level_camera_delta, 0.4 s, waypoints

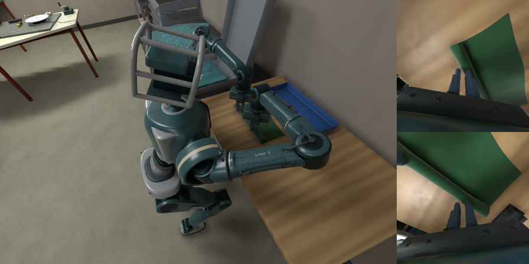R 213 673 576, 1 100 -2, 93 -2 -36, 12. L 167 673 715, -1 100 0, 93 1 -37, 12. Base. Camera 710, -6 76 65, 100 7 0

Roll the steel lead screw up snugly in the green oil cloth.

R540500515500499502500 L540500515500501500500 B500500500
